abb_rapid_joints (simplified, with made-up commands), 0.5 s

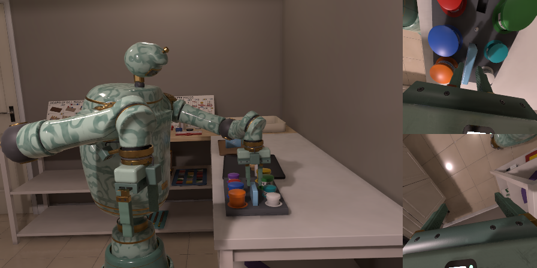R joints 97 98 -78 102 136 -125 48, 341 -564 192, 1 0 -100, -1 100 0, 110. L joints 77 4 -67 79 113 -133 40, 502 -13 91, 1 1 -100, 97 24 1, 28. Torso joints 309. Base. Camera 656 -1161 490, -28 94 -19, 96 28 -4
T_ROB_R: MoveAbsJ [97.3,98.3,-77.7,102.4,136.2,-125.1,47.8], v10, fine, tool0;
T_ROB_R: g_MoveTo 110.0;
T_ROB_L: MoveAbsJ [77.2,4.0,-67.4,79.3,113.0,-133.2,40.4], v10, fine, tool0;
T_ROB_L: g_MoveTo 28.5;
Set_torso [309.0];
Set_base [0.0,0.0,0.0];

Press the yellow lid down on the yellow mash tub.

T_ROB_R: MoveAbsJ [97.3,98.3,-77.6,102.4,136.4,-125.4,48.0], v10, fine, tool0;
T_ROB_L: MoveAbsJ [78.7,21.1,-64.6,92.2,123.7,-138.2,40.3], v300, fine, tool0;
T_ROB_L: g_MoveTo 75.9;
Set_torso [308.2];
Set_base [0.0,-0.1,0.0];
